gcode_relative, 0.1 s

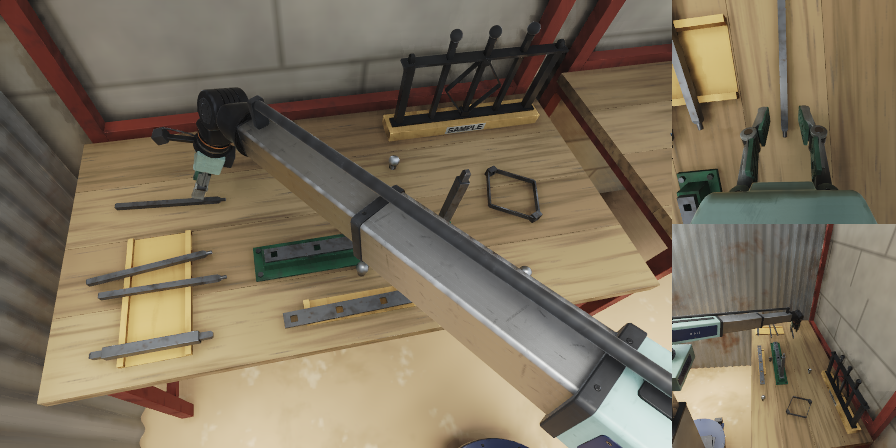R 637 -808 68, 42 -3 -91, -7 -100 0, 38. Base. Camera 461 -245 761, -12 -51 -85, -98 19 3

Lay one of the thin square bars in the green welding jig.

G91 G1 X5.4 Y-0.4 Z-3.0
